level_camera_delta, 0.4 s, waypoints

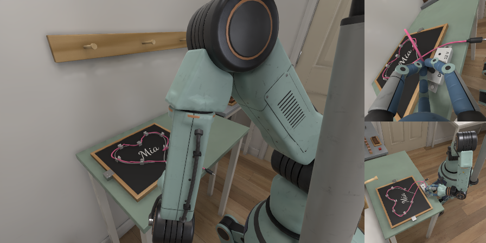R -12 433 430, -2 36 93, 43 85 -31, 1, tips 0 -9 149, 10 1 147, -7 -2 146. Base. Camera 1271, 2 50 87, 100 -3 0

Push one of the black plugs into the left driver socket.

R500497501499500500526t500527483i471488479m528489479 B500500500
